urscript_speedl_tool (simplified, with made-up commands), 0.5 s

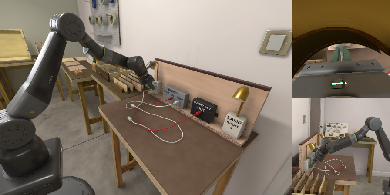R 50 358 882, 47 81 34, 59 0 -81, 13. Base. Camera 425, 1 44 90, 100 -3 0

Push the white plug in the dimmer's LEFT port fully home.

speedl(in_tool([-0.013, 0.001, -0.040, 0.00, 0.00, 0.00]), a=5)
rq_move(197)
set_base([0.000, 0.000, 0.000])
